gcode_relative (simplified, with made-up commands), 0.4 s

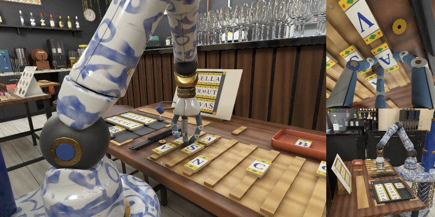R 439 55 13, 0 0 -100, 88 47 0, 32, tips 0 -16 147, 35 20 147, -14 7 147. Base. Camera -63 -344 291, 68 69 -25, 70 -71 -4

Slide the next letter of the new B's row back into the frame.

G91 G1 X-16.8 Y35.8 Z28.9 A0.0 B0.0 C0.0 S17.1
